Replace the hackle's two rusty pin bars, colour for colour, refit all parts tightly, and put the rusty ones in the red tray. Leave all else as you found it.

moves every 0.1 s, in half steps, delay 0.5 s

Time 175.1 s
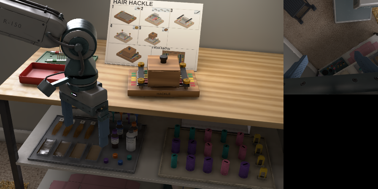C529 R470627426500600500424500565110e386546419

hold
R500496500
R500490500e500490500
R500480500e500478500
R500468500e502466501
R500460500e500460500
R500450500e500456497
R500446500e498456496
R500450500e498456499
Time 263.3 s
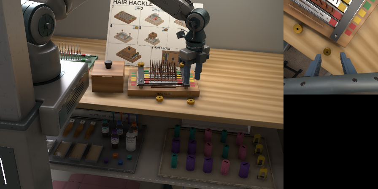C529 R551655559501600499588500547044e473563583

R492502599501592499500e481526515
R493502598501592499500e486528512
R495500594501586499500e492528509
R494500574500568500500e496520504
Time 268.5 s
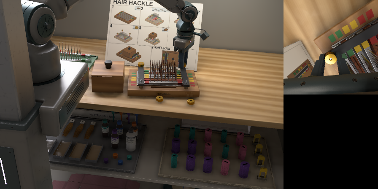C529 R549665603501600499461500408026e475563581

hold
hold
hold
hold
R500500500
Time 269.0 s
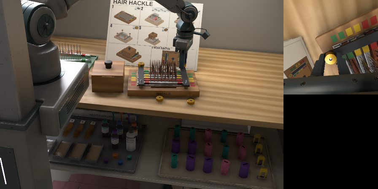C529 R549665603501600500466500406026e475563580

R500502500500508500500
R500502500500550500500
R500500500500594500500e486518515
R500500500500618500500
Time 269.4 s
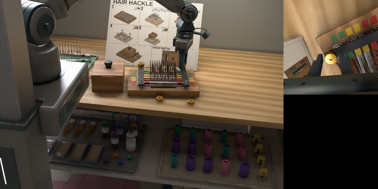C529 R549665603501600500466500406036e475563581

R499500499499624501500
R500500497500626500500e486522515
R501500499500624500500
R500502500500624500500
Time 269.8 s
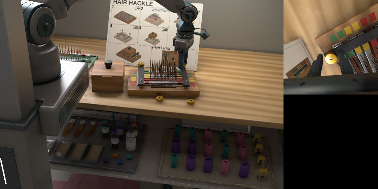C529 R549665604501600500445500417036e474564582

R500500500500624500500e489522512
R499500499500624500500
R499500501500624500500
R500500500500624500500e492522509
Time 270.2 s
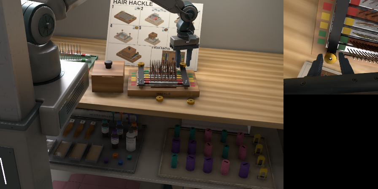C529 R549665603501600499402501480036e472567584

R501500499500624500500
R500500500500624500500
R500500500500626500500e493514504
R500500500500626500500
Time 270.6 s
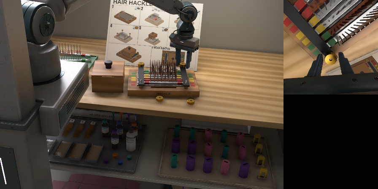C529 R549665604501600499431501572036e469572587

R500500500500624500500e493516504
R499500499500624500500
R499500499500624500500e493514504
R500500500500624500500
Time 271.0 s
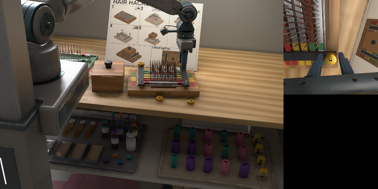C529 R549665604501600499513501599036e467576588

R501500499500624500500e494516503
R501500499500624500500
R500500500500624500500e494516503
R499500501500626500500
